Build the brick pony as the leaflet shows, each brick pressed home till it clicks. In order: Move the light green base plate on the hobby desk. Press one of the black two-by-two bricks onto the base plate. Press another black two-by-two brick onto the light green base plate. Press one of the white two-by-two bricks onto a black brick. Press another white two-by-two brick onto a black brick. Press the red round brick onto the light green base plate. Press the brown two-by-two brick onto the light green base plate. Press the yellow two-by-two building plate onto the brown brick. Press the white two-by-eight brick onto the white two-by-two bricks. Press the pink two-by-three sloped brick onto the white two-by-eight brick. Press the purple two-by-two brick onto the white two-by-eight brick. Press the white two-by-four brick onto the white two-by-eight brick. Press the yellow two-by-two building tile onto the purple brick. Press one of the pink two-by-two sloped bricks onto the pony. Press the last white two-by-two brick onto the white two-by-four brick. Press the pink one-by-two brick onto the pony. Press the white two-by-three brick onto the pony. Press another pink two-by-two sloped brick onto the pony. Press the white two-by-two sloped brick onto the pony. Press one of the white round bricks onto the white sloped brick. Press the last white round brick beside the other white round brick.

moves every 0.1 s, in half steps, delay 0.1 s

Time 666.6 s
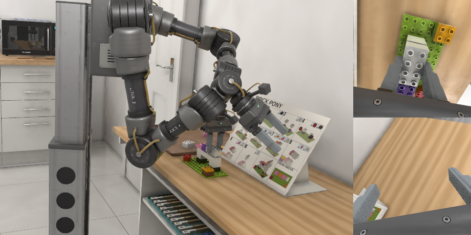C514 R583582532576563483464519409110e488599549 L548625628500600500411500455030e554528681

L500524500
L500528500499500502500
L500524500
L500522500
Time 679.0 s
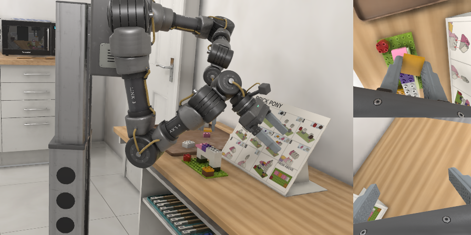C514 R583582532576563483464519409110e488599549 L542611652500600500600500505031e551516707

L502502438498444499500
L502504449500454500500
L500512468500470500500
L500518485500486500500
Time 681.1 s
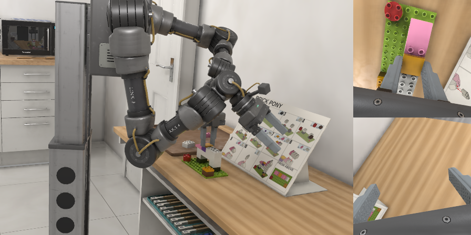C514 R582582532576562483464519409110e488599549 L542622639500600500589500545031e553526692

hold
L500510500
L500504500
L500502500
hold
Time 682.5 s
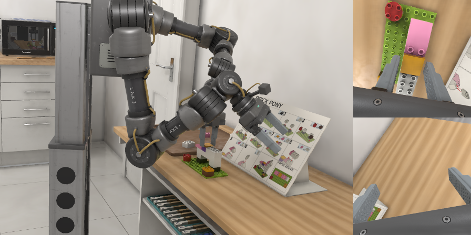C514 R583582532576563483464519409110e488599549 L542621639500600500589500545039e553526692

L464464557499502502503e494466552
L448480580
L442492593500502500504
L437502595
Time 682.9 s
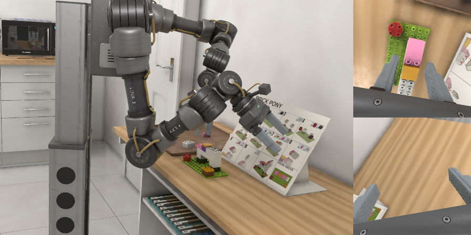C514 R583582532576563483464519409110e488599549 L536614649500600500590500544042e552520701

L437506595502502501500
L438510593
L441514592500502500500
L438520593500502500500
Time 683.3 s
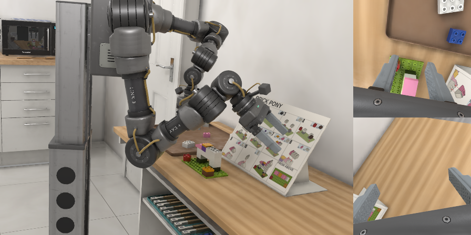C514 R583582532576563483464519409110e488599549 L524615668500600500590500543043e544522720

L441524592
L439526592501502503500e400516606
L441528590e382510607
L442528589500502500500e365502602
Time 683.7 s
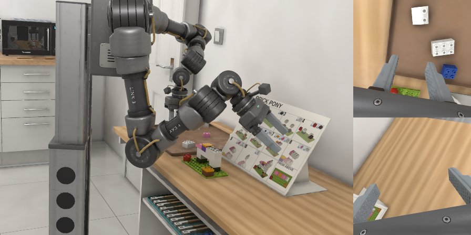C514 R583582532576563483464519409110e488599549 L511619687500600500591500542043e527527742

L441530592e348494596
L439530592500502500500
L441528590500504500500
L448524580
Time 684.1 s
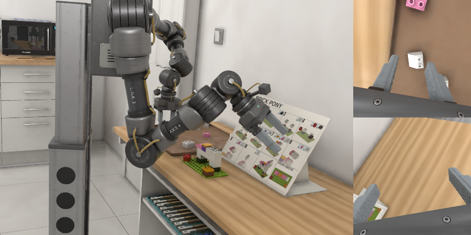C514 R583582532576563483464519409110e488599549 L499625706499600500591501541043e497526762

L457520567
L470516548
L481510531
L489504515
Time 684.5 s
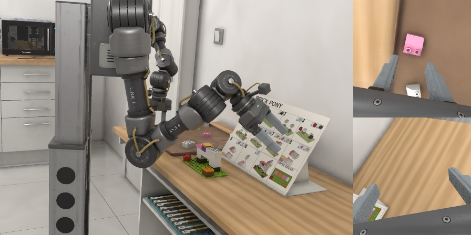C514 R582582532576563483464519409110e488599549 L490630721500600500592500540043e476521769

hold
hold
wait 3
L501502498
hold
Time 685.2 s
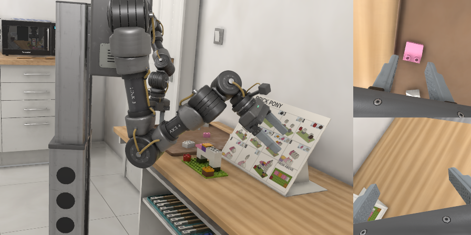C514 R583582532576563483464519409110e488599549 L489630722500600500592500539043e473520769

L501500498
hold
hold
hold
L500520500
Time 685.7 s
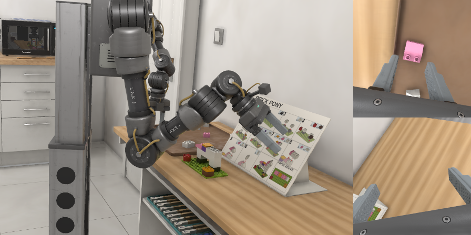C514 R583582532576563483464519409110e488599549 L489631722500600500592500539043e473520769

L500538500
L499542502500502500500
L502532501
L500518500
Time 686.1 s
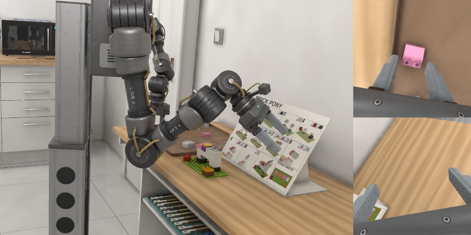C514 R583582532576563483464519409110e488599549 L489636722500600500592500539043e476523768

hold
hold
L500500500500500500460
L500500500500500500460
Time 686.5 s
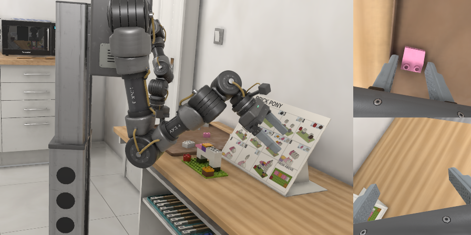C514 R583582532576563483464519409110e488599549 L489639722500600500592500539043e477525768

L500500500500500500460
hold
L500500500500500500469
hold
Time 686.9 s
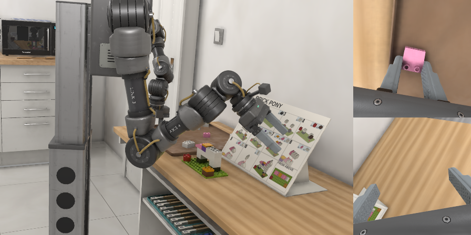C514 R583582532576563483464519409110e488599549 L489639722500600500592500539030e477525768

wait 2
L500474500
L502446496
L514428476
L528428453500498500500e543488496
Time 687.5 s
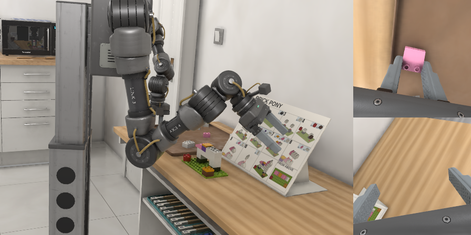C514 R583582532576563483464519409110e488599549 L490634722500600500592500539030e474522769

L546442430
L558460416
L562472407502498501500
L564472403
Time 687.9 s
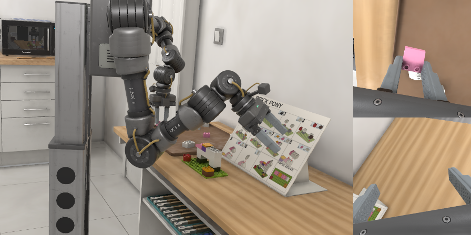C514 R582582532576563483464519409110e488599549 L497622709500600499592500540030e490523765

L561472404500498500500
L558472405500498500500e651490389
L558472407
L558472405500498500500
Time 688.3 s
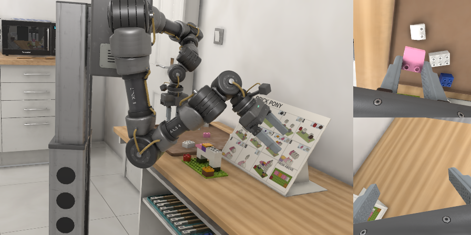C514 R583582532576563483464519409110e488599549 L510616690500600500591500541030e524525745

L559474403
L561476404500498500500e577468391
L558478405500498500500e569450390
L559482403498496499500e555450393
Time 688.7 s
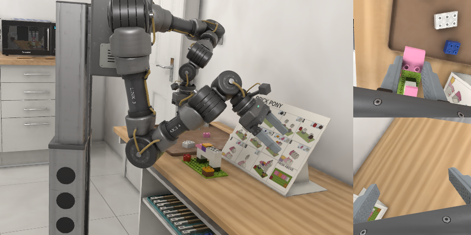C514 R583582532576563483464519409110e488599549 L522611670500600500591500542030e544519721

L562486402
L562490402
L561496404500498500500
L560498406
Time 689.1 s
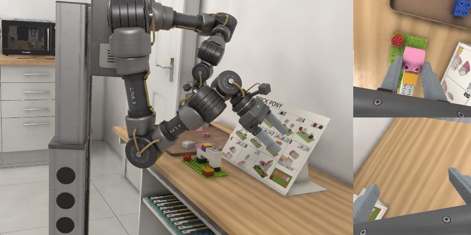C514 R583582532576563483464519409110e488599549 L534608650500600500590500543030e553512701

L555500412
L546502426
L529512451498498499500
L514520477e501510477
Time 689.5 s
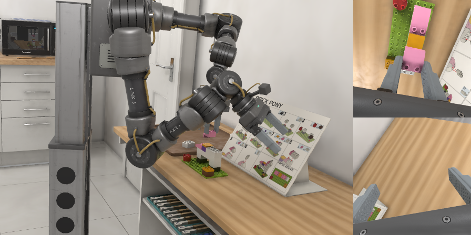C514 R583582532576563483464519409110e488599549 L545608632500600500590500544030e556512685

L504522495
L502516501500500500500
L500510500
hold
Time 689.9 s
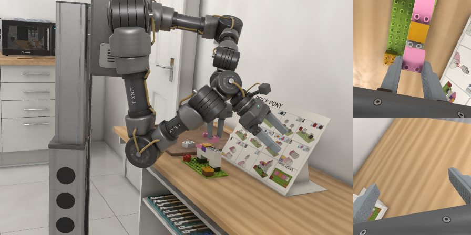C514 R583582532576563483464519409110e488599549 L547612629500600500589500545030e556514682

hold
hold
hold
hold
